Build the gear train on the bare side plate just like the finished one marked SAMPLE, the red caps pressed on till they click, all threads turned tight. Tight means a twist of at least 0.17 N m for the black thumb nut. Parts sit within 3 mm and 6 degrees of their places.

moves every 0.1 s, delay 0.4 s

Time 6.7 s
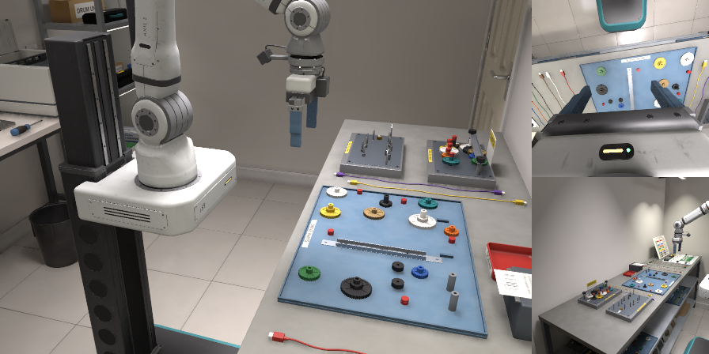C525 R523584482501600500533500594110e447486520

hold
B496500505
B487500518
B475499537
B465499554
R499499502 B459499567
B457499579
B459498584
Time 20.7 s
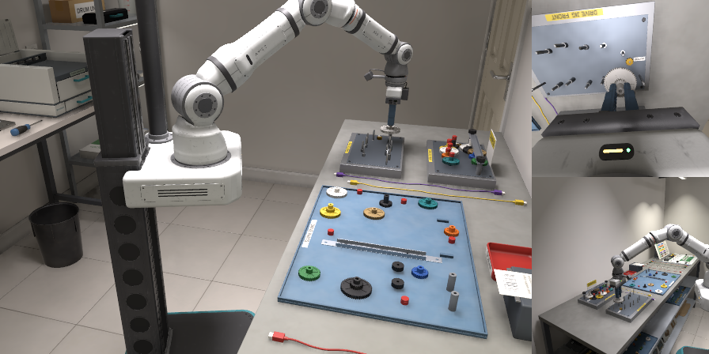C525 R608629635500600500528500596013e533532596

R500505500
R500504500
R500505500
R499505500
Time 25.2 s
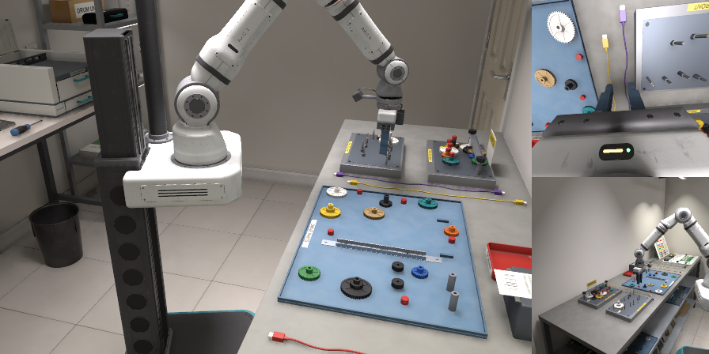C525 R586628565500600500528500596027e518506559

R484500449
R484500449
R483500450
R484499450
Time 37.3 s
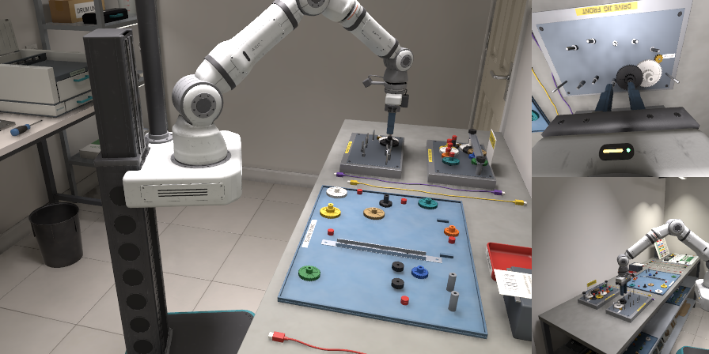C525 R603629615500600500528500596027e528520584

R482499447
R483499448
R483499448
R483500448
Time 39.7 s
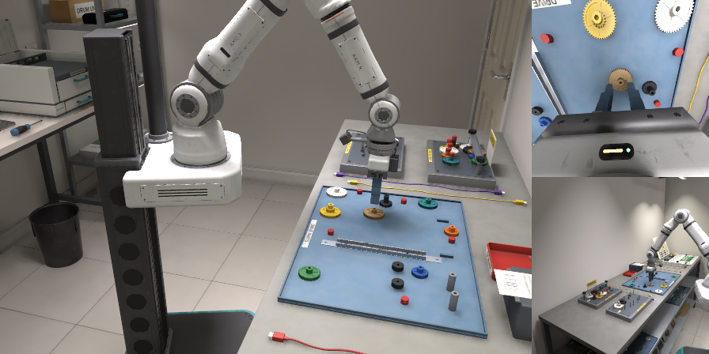C525 R573642520500600499528500596027e520509537

R499505500
R500501500
R500500500
R500500500500500500473
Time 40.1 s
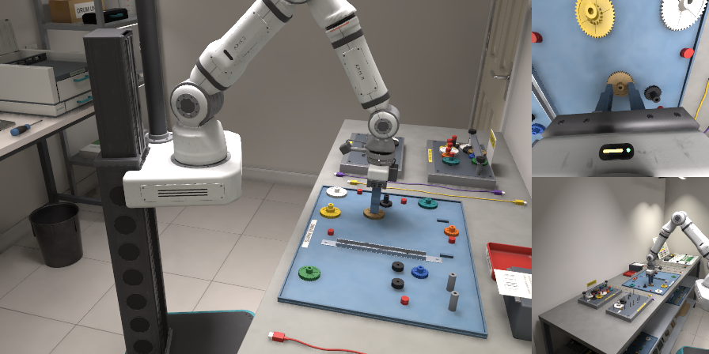C525 R573649520500600500528500596027e524513536

hold
hold
hold
hold
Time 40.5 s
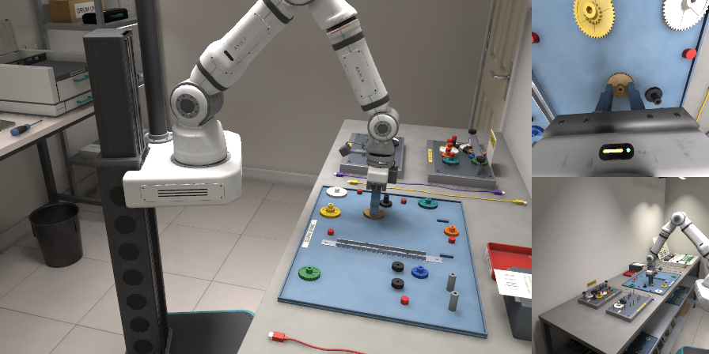C525 R573649520500600500528500596024e524513536

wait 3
R500489500
R500476501
R501464504
R503458510
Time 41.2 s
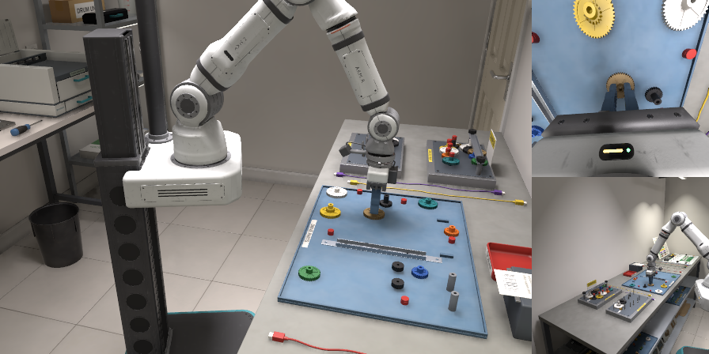C525 R573649520500600500528500596013e524513536

R509461524
R513469537
R516481545
R517490548
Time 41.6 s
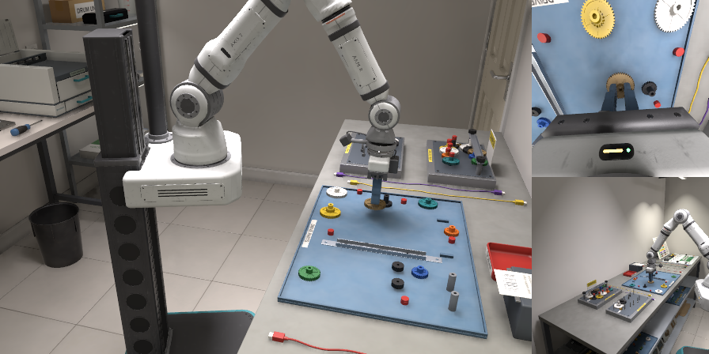C525 R573638521500600499528500596013e516506539

R517496550
R517499551
R517500551
R517500551
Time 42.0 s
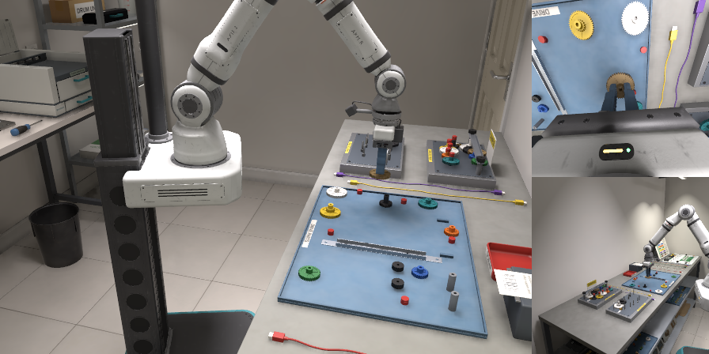C525 R579626538500600499528501596013e514503549

R518500550
R518500550
R517500551
R517500551
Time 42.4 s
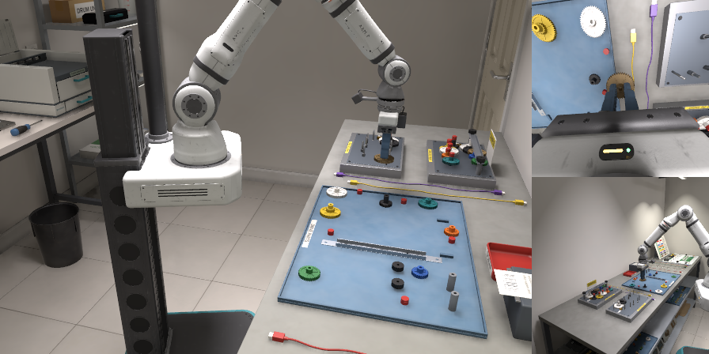C525 R586625560500600499528501596013e518505560

R517500551
R517500550
R517500550
R517501548
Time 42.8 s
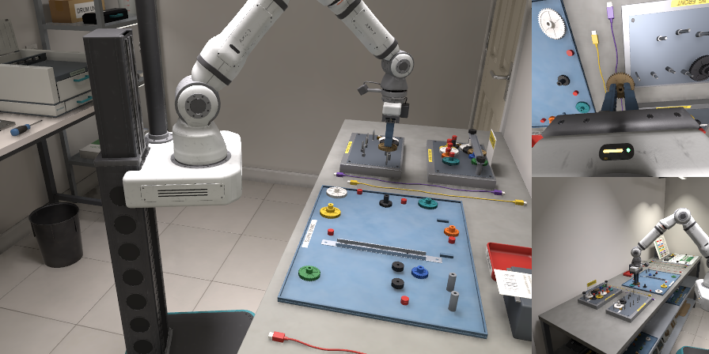C525 R594625582500600499528501596013e523511570

R514507539
R509512528
R505513514
R502512505
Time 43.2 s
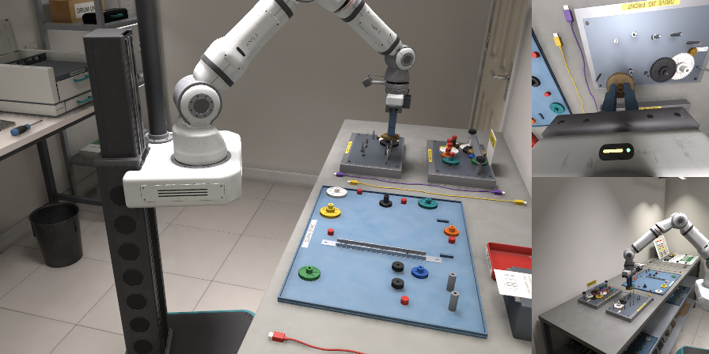C525 R601625605500600500528500596013e528518581

R500507500
hold
hold
hold
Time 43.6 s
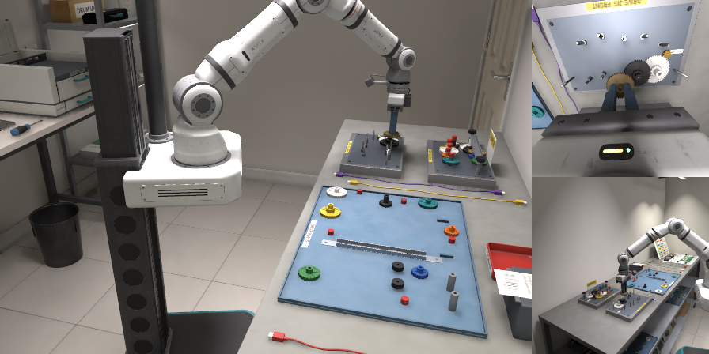C525 R605630615500600500528500596013e531524586

hold
R500501500
R499502500
R499503500
R500504500
R500505499
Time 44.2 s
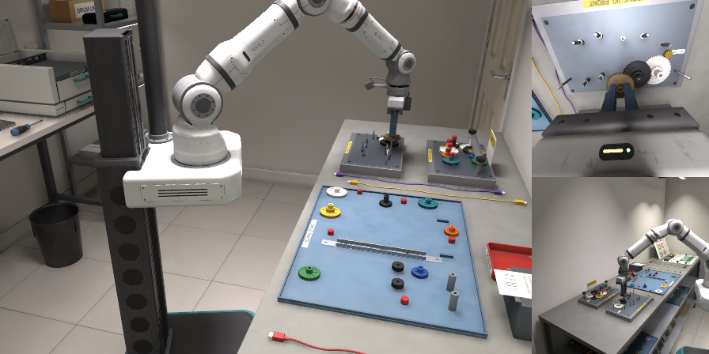C525 R605631615500600500528500596013e531524586

R500505499
R500505500
R500505500
R500505500
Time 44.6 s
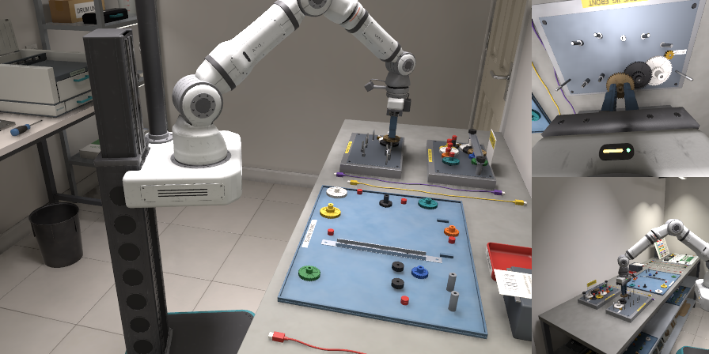C525 R605633615500600500528500596013e532525586

R499505500
R499505500
R500504500
R500503500
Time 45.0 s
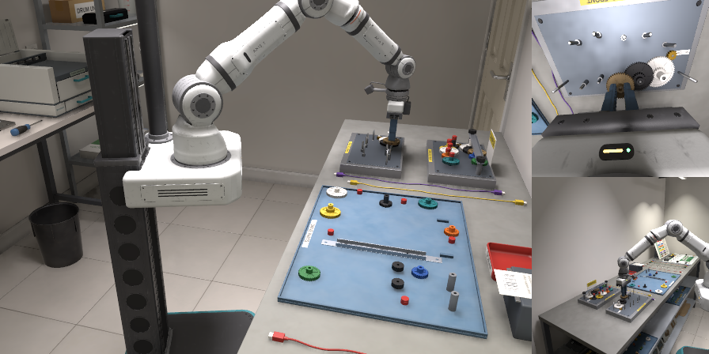C525 R605635615500600500528500596013e533526586

hold
hold
R500500500500500500514
hold
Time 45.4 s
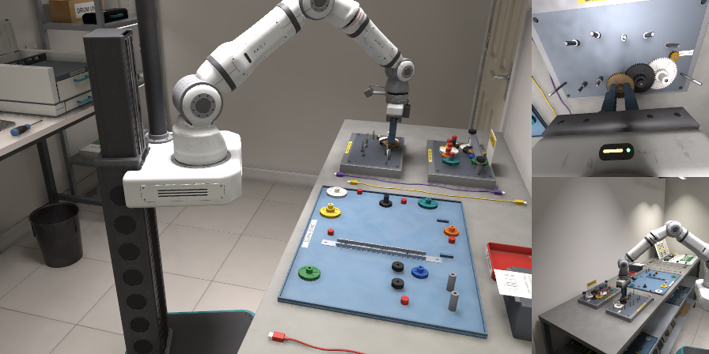C525 R605638615500600500528500596013e533527587

hold
hold
hold
hold
R499490499
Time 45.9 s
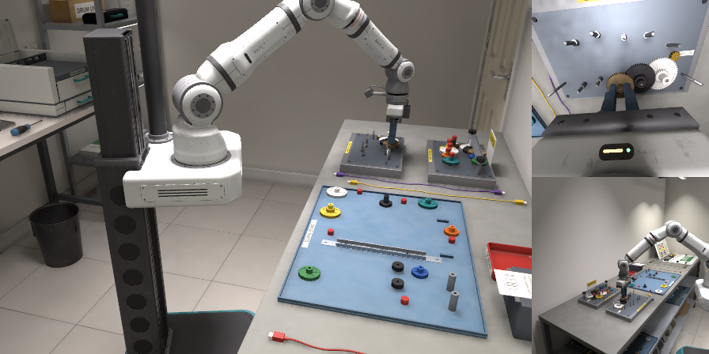C525 R605638615500600500528500596022e533527587

R499481495
R497477482
R495480467
R493488454
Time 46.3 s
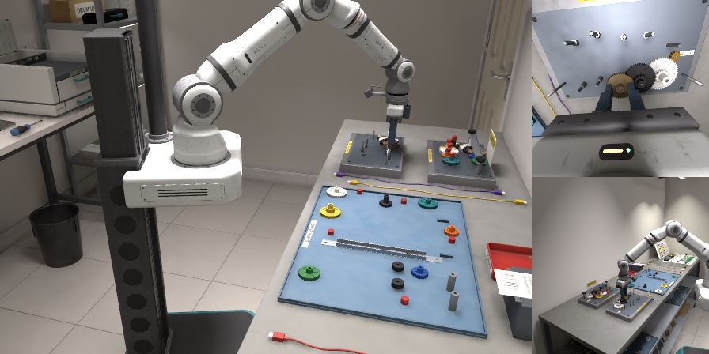C525 R605636615500600500528500596027e533526586

R492496447
R492499445
R493499445
R492499445
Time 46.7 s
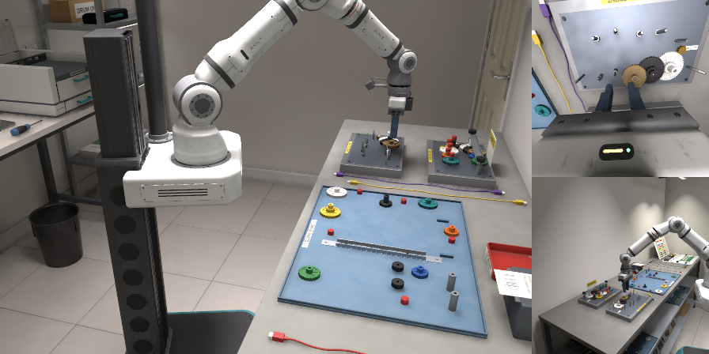C525 R603628602500600500528500596027e529519579

R492500445
R492500445
R492499445
R492500445
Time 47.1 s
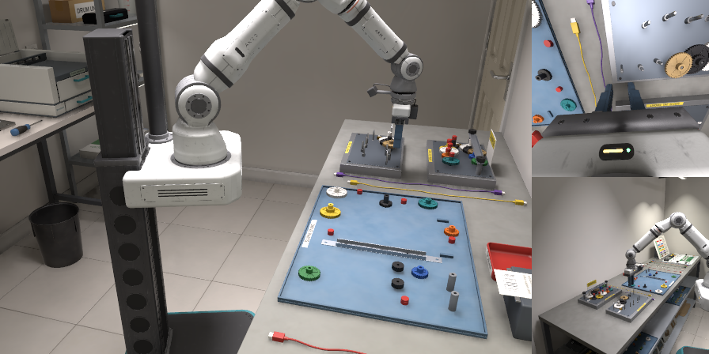C525 R600628577500600500528500596027e526513567

R492500445
R492500446
R492499446
R492499445
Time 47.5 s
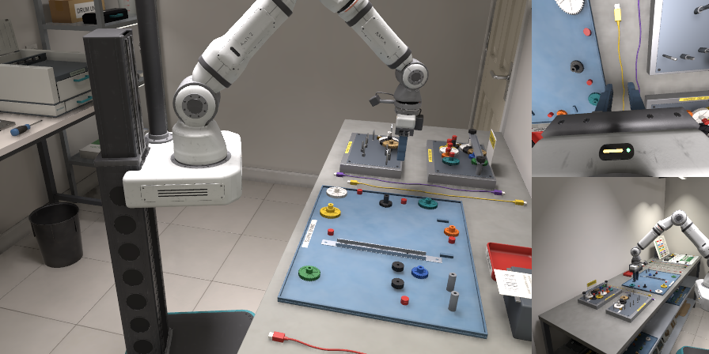C525 R597628553500600500528500596027e525511555

R492500445
R492500445
R493500445
R493500445
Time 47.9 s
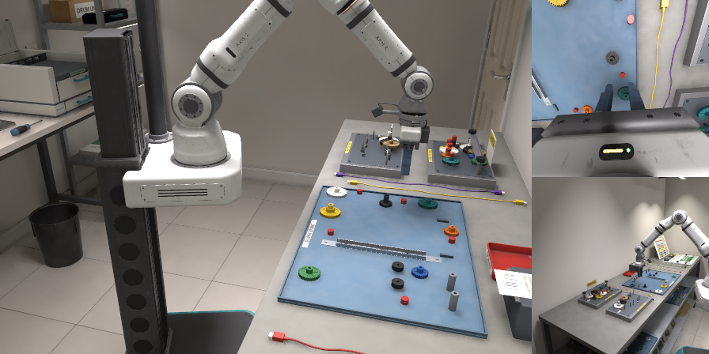C525 R593628529500600500528500596027e523510543

R492500445
R492500445
R492500445500500500500
R493503445
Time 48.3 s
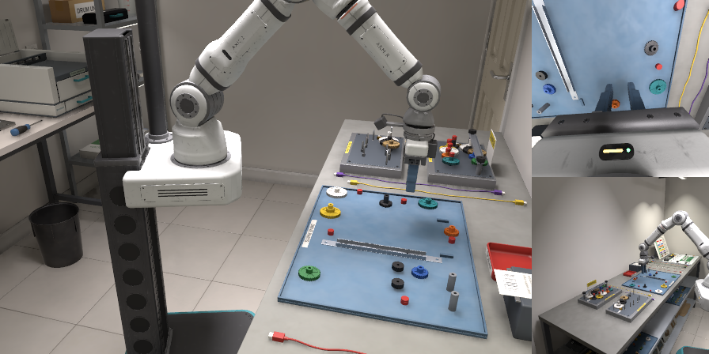C525 R590628505500600500528500596027e522513531

R493505446
R492510447
R493514451
R495519461
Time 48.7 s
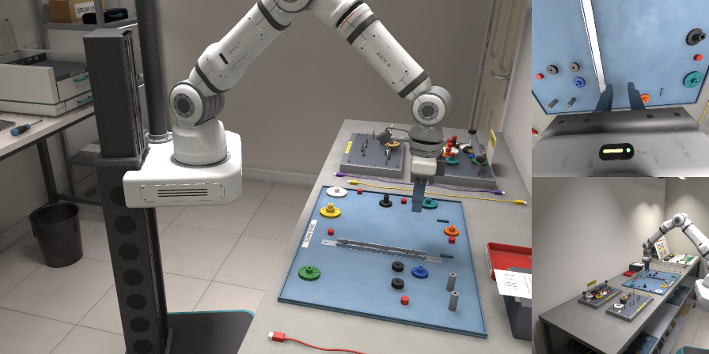C525 R587629480500600500528500596027e521517519

R496522474
R498520487
R499514495
R500507499
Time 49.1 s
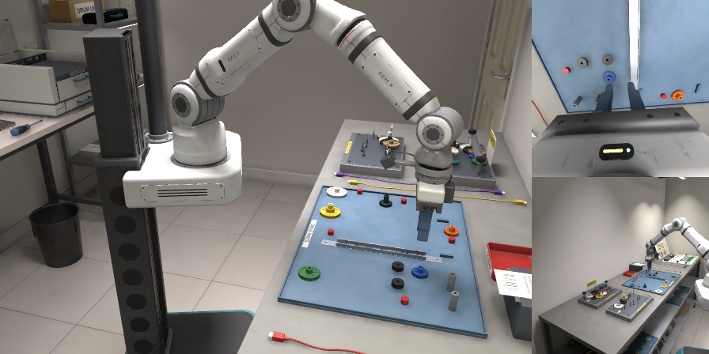C525 R584635459500600500528500596027e522526507

hold
hold
R500506501
R500513501
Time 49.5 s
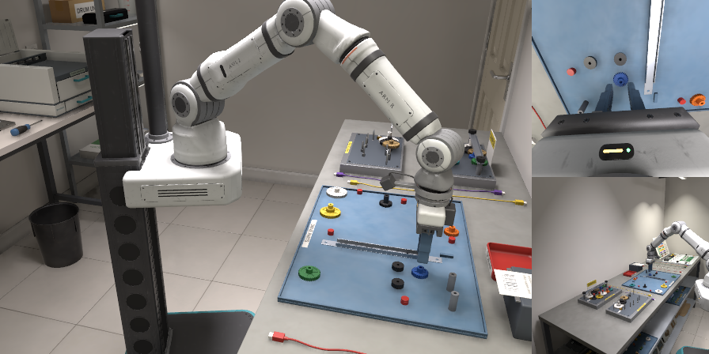C525 R583641456500600500528500596027e524530504

R500517501
R500516500
R500511500
R500506500
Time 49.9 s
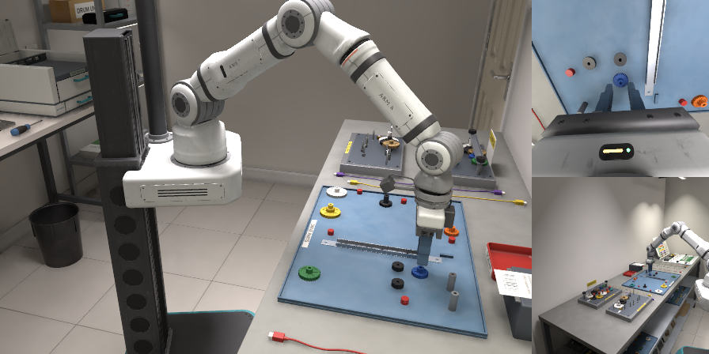C525 R584644456500600500528500596027e524532504

hold
hold
R500500500500500500473
R500500500
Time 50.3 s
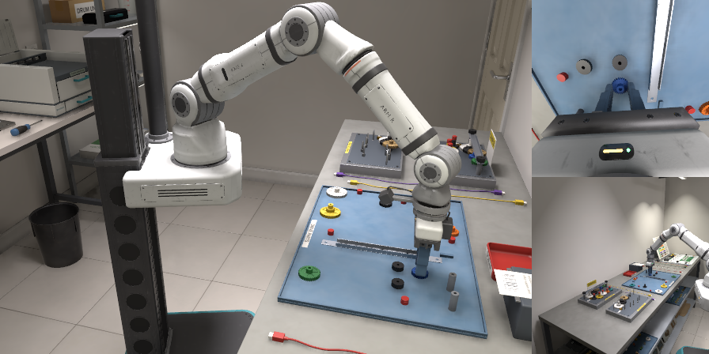C525 R584649456500600500528500596027e526535503

hold
hold
hold
hold
hold
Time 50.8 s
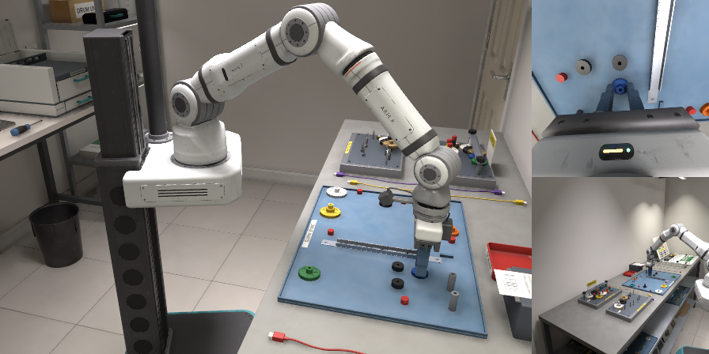C525 R584649456500600500528500596015e526535503

hold
R500488500
R500475501
R500463505
R501458512
R503461527
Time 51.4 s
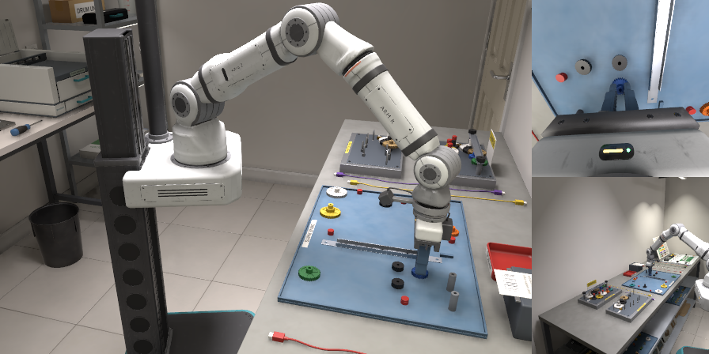C525 R584649456500600500528500596013e525534503

R504470541
R505482549
R506491552
R506497554
